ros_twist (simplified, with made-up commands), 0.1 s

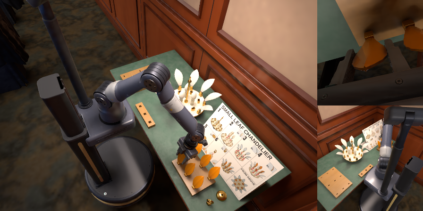R 286 -401 65, -28 0 -96, -2 -100 0, 48. Base. Camera -55 -752 1096, 31 55 -78, 88 -48 1

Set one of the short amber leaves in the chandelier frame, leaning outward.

twist: {linear: {x: 0.002, y: -0.006, z: 0.127}, angular: {x: 0.00, y: 0.00, z: 0.00}}
gripper: {position: 0.030}
cmd_vel: {linear: {x: 0.000, y: 0.000}, angular: {z: 0.00}}
